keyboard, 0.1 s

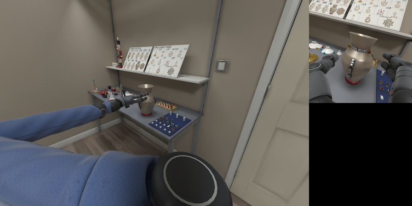R -134 318 900, 47 7 88, 87 -18 -45, 125, tips 0 -74 177, 15 73 178, -15 73 178. Base. Head -72 22. Camera 1281, 0 38 92, 100 0 0

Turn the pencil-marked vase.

> d4 r15 w6 k4 q2 z18 index 0 3 0 middle 0 3 0
